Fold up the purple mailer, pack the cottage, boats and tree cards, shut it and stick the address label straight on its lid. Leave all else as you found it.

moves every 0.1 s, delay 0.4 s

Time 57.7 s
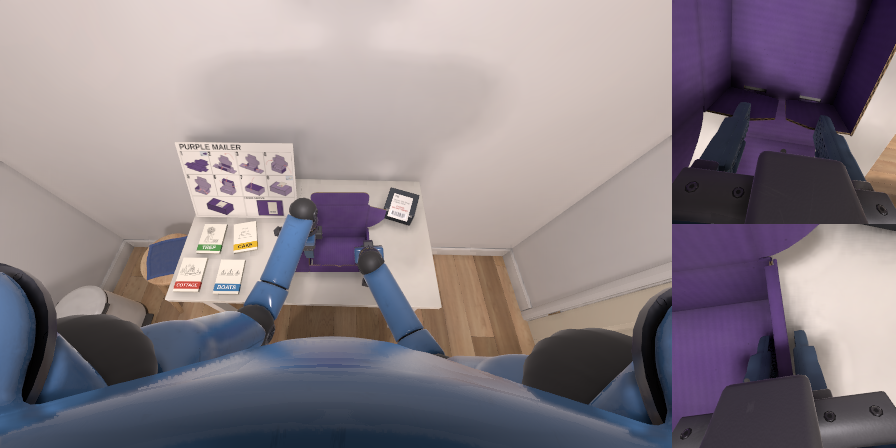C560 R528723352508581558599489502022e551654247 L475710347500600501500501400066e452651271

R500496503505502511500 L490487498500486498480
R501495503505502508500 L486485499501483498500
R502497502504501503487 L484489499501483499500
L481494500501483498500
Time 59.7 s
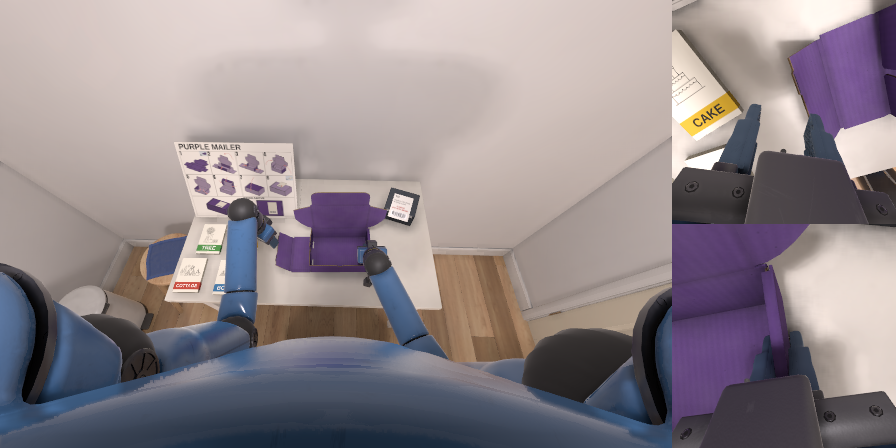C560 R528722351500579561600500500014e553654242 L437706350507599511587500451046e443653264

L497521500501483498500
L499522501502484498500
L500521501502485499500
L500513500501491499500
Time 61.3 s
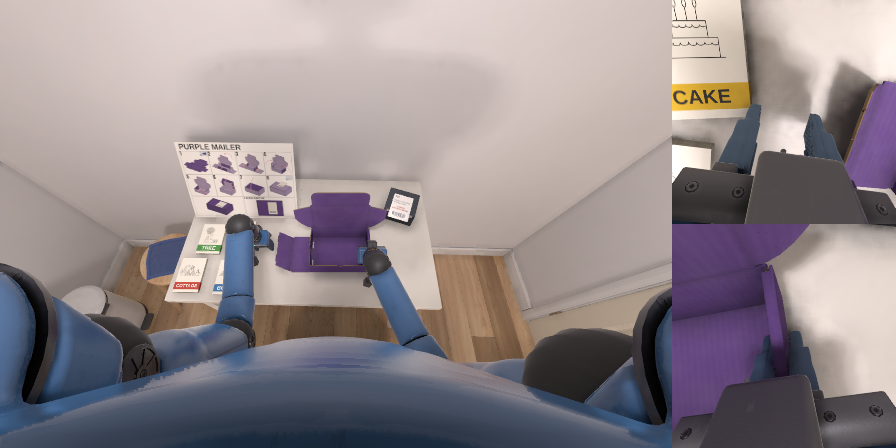C560 R528722351500579561600500500014e553654242 L431721351505598518600495500046e442653262

R501500500 L531500500
L532497500
L525497500500500499500
L517497499500500498500
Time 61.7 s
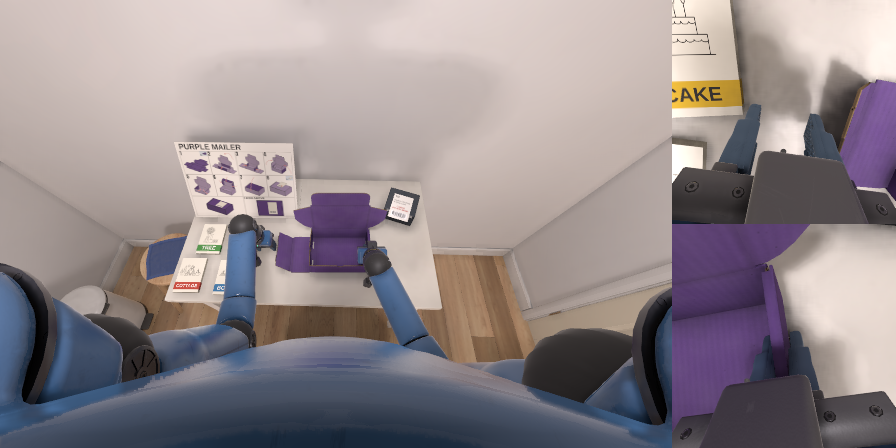C560 R528722351500579561600500500014e553654242 L435722351505598518600495500046e442653262

L511493499500500497500
L509488500500500495500
L510484500502500495500
L513483500504499495500
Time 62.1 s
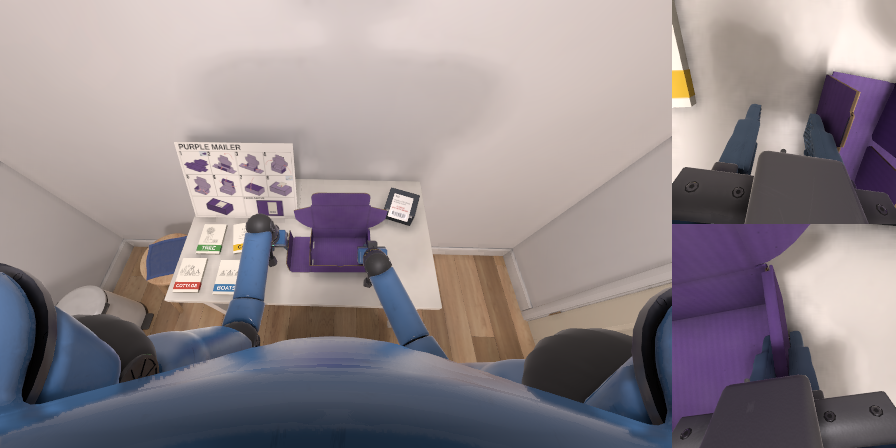C560 R528722351500579561600500500014e553654242 L447721351506598518600494500046e444653261

R499499500500500501500 L517483500506499495500
L520484500508499495500
L524486500509499495500
L527489500509499495500
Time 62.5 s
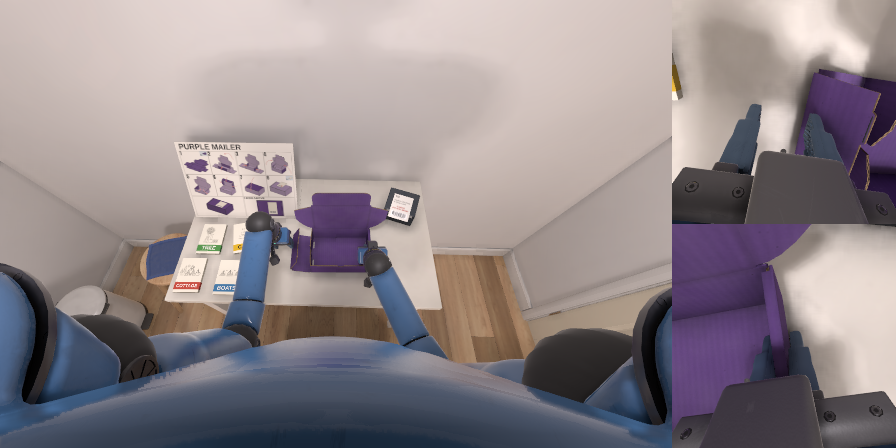C560 R528722351500579561600499500014e553654242 L451715351511597520599488500046e445653260

L530493500509498497500
R499500500 L531497500509498499500
L533501500509499500500
L533506499508499502494
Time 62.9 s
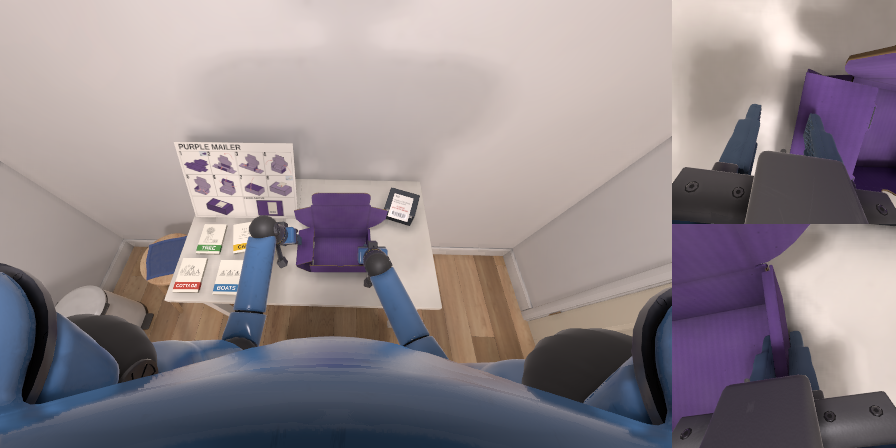C560 R528722351500579561600500500014e553654242 L461708351518593532598481500046e445654253

L521512499508498507500
L508516500509499511478
L499516500508500512500
L494515500507500512471
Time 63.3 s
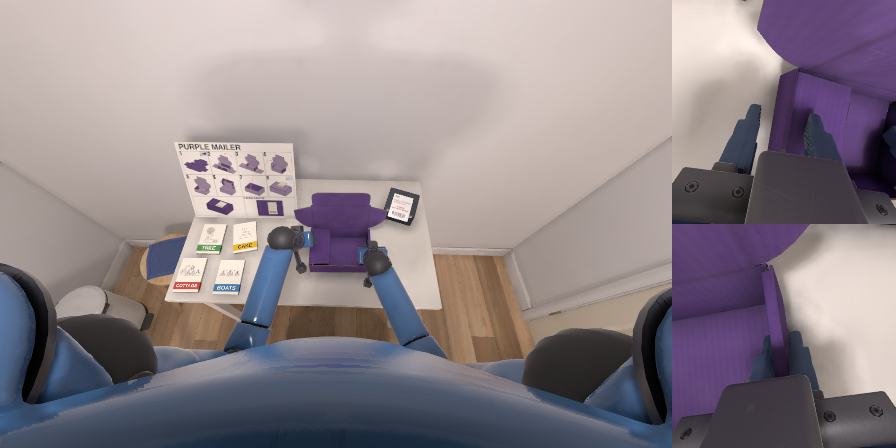C560 R528722351500579561600500500014e553654242 L475707351518588545598480500046e445654248

L494514500507500510500
L494516500506500509500
L494517500503500508500
L494517499500499508500
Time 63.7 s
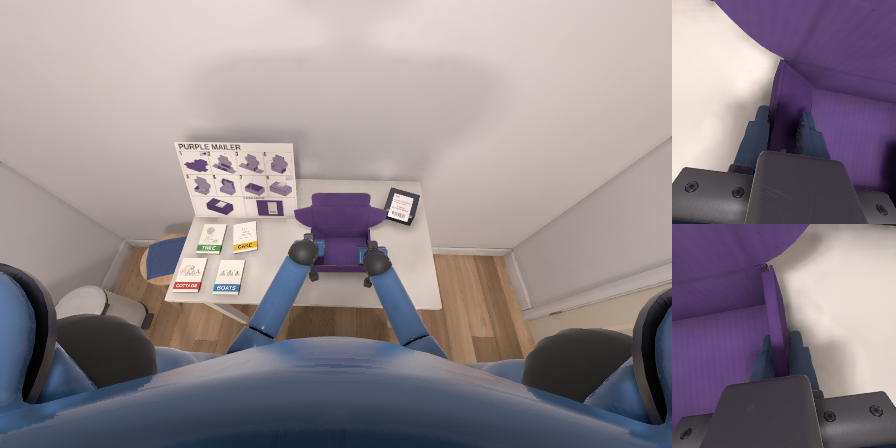C560 R528722351500579561600500500014e553654242 L477713351503583556600497500024e444654246

L495513500
L496513500
L497513500
L497515499
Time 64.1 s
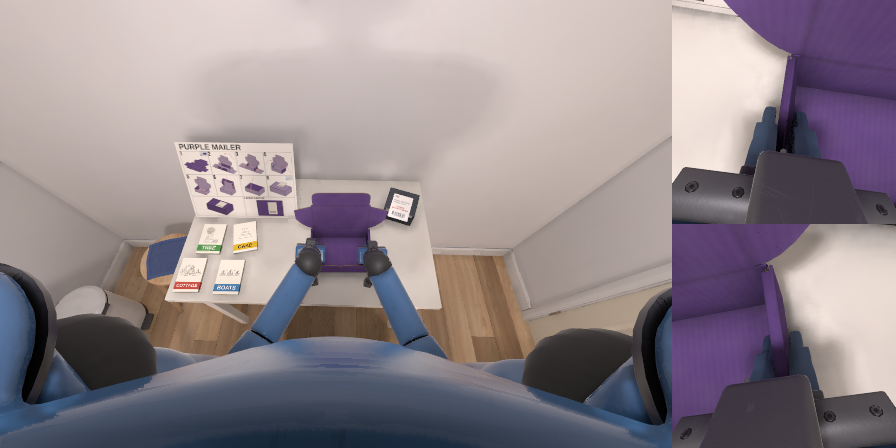C560 R528722351500579561600500500014e553654242 L476716351494577563600509499018e444654245

L498516499
L498517500
L498518500
L498518501500500502510
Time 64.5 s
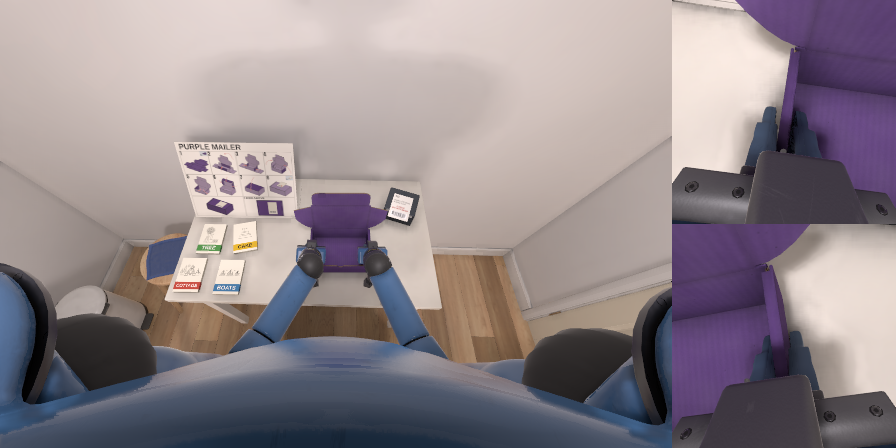C560 R528722351500579561600500500014e553654242 L475720351492577563599510500017e444654246

L498517501501500502504
L498516501
hold
L497515502
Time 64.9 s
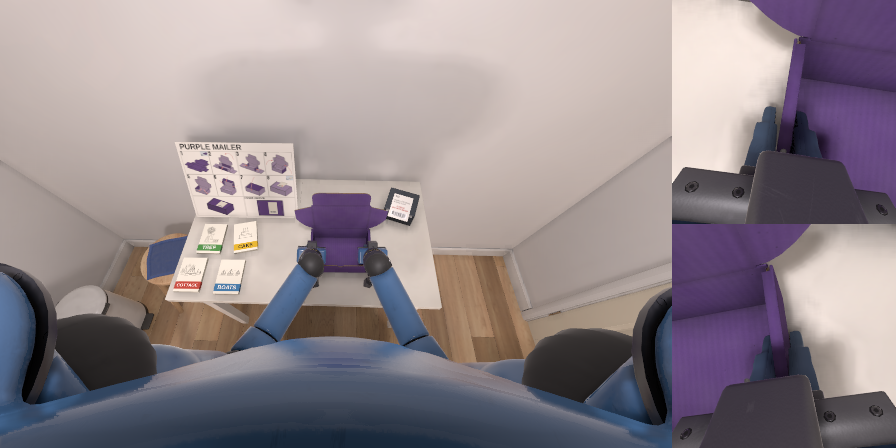C560 R528722351500579561600500499014e553654243 L475722352491579560599511500018e445654248

hold
hold
R499500503500499500523 L497503503505498502514
R499499503 L497492503505498501500
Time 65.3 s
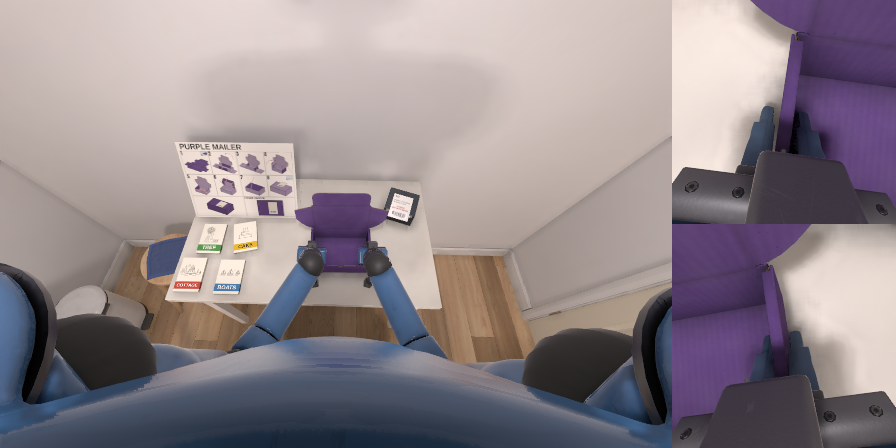C560 R529722351500579561600500500014e553654243 L475723351492581559599511498022e446654249

R500493502500500499500 L498486503505498496500
R501485500500500497500 L500483502503499492500
R501475498497500498500 L500474500498499494500
R500466498492500501500 L499465499494499496500
